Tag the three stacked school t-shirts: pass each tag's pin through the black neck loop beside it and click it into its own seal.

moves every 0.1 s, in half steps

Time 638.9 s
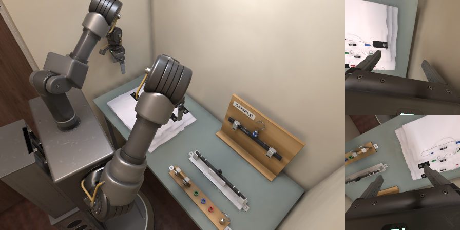C550 R505689417500600500446500584110e499589356 L428704512500600500446500584110e440594462

hold
Le515510498
Le537526496
Le552540494
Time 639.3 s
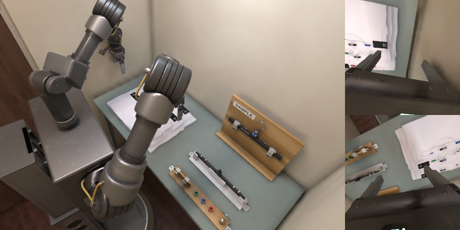C550 R505689417500600500446500584110e499589356 L428704512500600500446500584110e443596462

Le556548497
Le553552499
R500502496500510500460 L501490497500502500460e543540493
R502508487500536500460 L507464491500510504460e527510472
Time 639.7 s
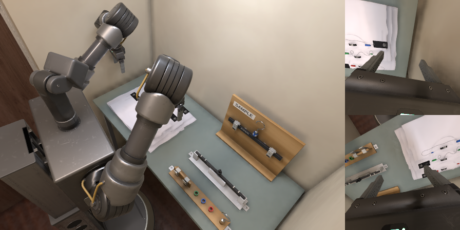C550 R505689417500600500450500587110e500589356 L428702512499600500447499585089e453606461

R506512480500560500460 L512438486501518506460e514482454
R510516473500578500460 L516424484502526511460e510472443
R510518470500588500460 L514422485502534515460
R511522468500596500460 L514422489501540518463
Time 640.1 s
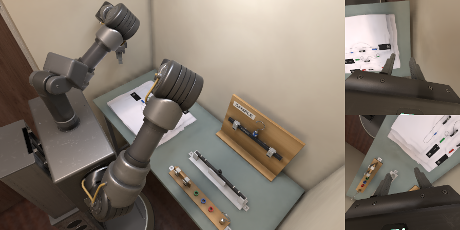C550 R507693412500600500503500600054e506591353 L431687509491600503465494593031e456602451

R511522468500604500460 L512422493498546520500
R513524467500610500471e542516477 L510420494497550523500
R512524465500614500500e539516476 L510420494497554525500
R511526461500620500500e541520475 L510418494493556527500
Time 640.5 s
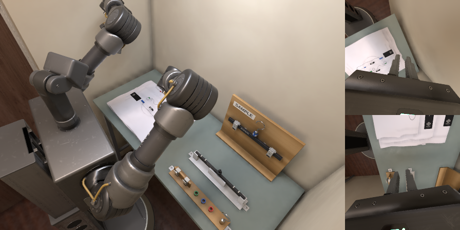C550 R509697406500600500565500576018e515594349 L433673508479598506496493600016e459599440

R511526461500622500500e543522474 L511418496490558530500e515508475
R515526463500622500500e541522475 L511420498487558529500e522522489
R513526464500622500500e539522476 L510424501484560531500e523526500
R513526464500622500500e537524476 L508428502480560533500e513516502
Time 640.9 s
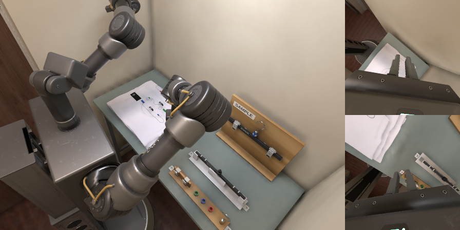C550 R512703397500600500600500491018e523599344 L436655508460591511542508591016e462602436

R512526462500620500500e535524477 L507430500478558534500e501502502
R512526462500618500500e532524476 L504430500477556535500e489490502
R511524463500614500500e529522478 L505432501474552534500e482480501
R510522466500608500500e527520479 L507438503472550535500e477474497
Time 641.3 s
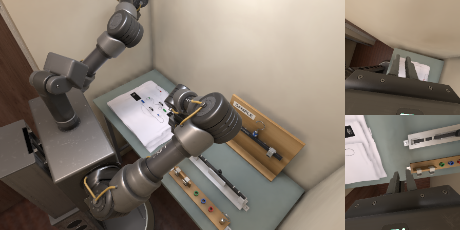C550 R515708390500600501569500428018e530604339 L437642508445583514565531569016e461601436

R509522469498602501500e523518479 L505444504471548534500e478474495
R510522470498596501500e521518480 L505450504470544532500e482482494
R510518473500586500500e517516482 L507456503471540529500e489488497
R508516474500576500500e516514484 L507462503473536528500e497496499
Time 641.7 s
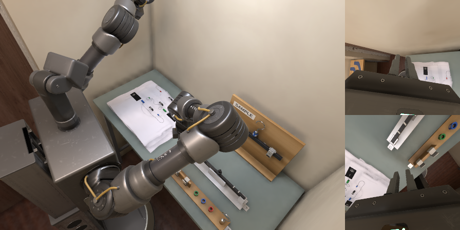C550 R517712384500600500503500400018e534607335 L438631508432571518572561533016e457596436

R506514480500566500500 L504472502474530527500e504506502
R506510482500554500500 L502480503477526523500e509510504
R504508488500540500500 L502488503481520519500e513512502
L501494502488512512500e509508499
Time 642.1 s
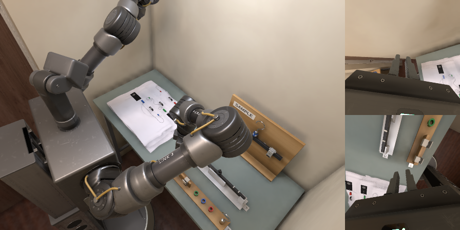C550 R518714381500600501470501404018e537609332 L439627509425563520566574513016e458598436

hold
L500500500500500500500
R500498500500500500500
hold
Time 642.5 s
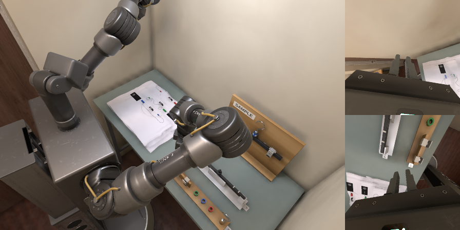C550 R518714381500600500468500405018e537610332 L439627509424562520565575510016e459598436

R500500500 L498500501
L486504508505494504500
L471510518509486511500e534544510
L451516523511480522500e557580517
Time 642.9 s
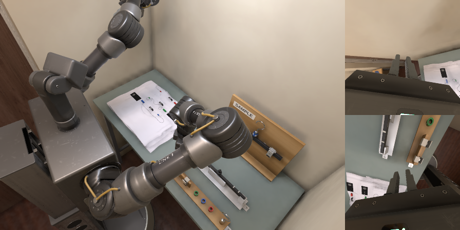C550 R518714380500600501468501405018e537610332 L435628511420558517560578517016e462602437

L435516520509476534500e570610523
L428506504506474545500e574642530
L428492481502474555500
L439478453497474558500
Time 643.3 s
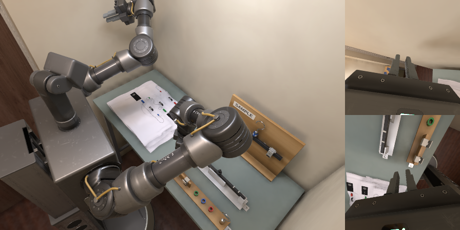C550 R518714381500600500468500405018e537610332 L421629510405530503529591528016e475627443

L455468429492472556500e536694537
L477462407490472550500e516686530
L493460388489472544500
L510466373492472537500
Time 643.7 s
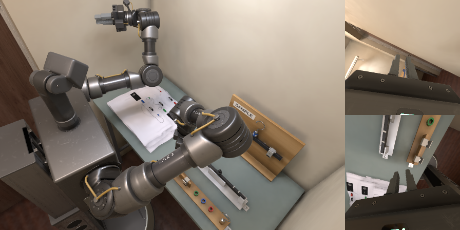C550 R518714381500600500468500405018e537610332 L417621491401497484493597524016e479665450

L520474362495474531500
L527484355499476526500e447640544
L531492350503478521500e435620551
L533502349509480518500
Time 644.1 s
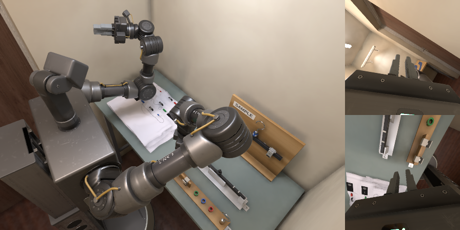C550 R518714381500600500468500405018e537610332 L422618462406481470474594522016e470692458

L537510347512482516500
L539520351516484519500
L541526354521486520500
L544534364527486521500
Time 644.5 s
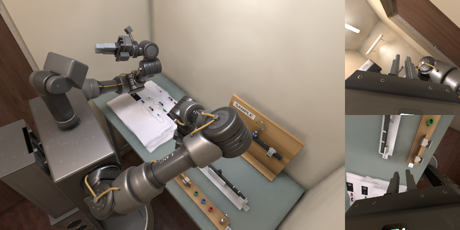C550 R518714381500600500468500405018e537610332 L430622433412474460460587530016e454700476

L549540368534484522500
L552550380539480523500
L553560394541478522500
L555572409545476520500e460400561
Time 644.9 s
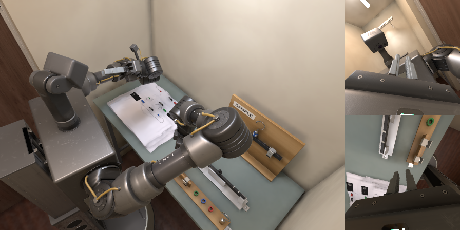C550 R518714381500600500468500405018e537610332 L440631412421472446445571543016e444687491

L555580420550474517500
L554588435552472513500
L553596449553472510500
L550602467554474505500
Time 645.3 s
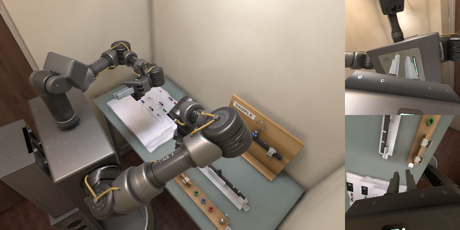C550 R518714381500600500468500405018e537610332 L452651397436488424429545554016e439668498

L549606485557474501500
L545606501557476498500
L543606516558478495500
L539600530558480491500e493384481
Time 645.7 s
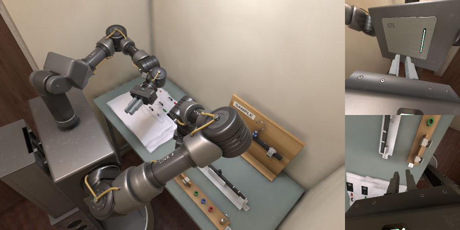C550 R518714381500600500468500405018e537610332 L460673398448520417420524555016e436648499

L536594541558484488500
L535590551557486487500
L534586561558490484500
L537578569556492480500
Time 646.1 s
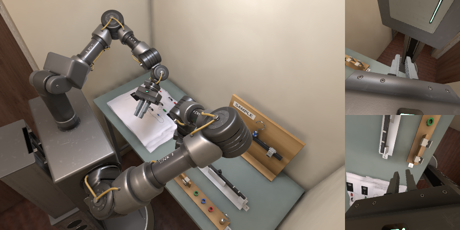C550 R518714381500600500468500405018e537610332 L468691410459555427417510555016e436628493

L539570572555496479500
L543566575556500476500
L546560573555504474500
L551556570552508474500
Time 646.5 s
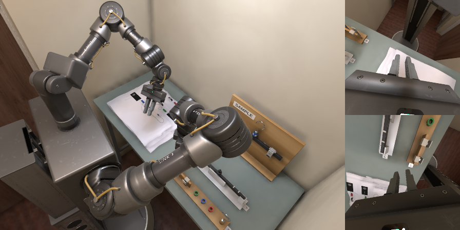C550 R518714381500600500468500405018e537610332 L476704425470583453418503557016e440613482

L552552562547510474500e536476451
L551548553540512474500e534486459
L547542544532514476500
L540532532525512480500
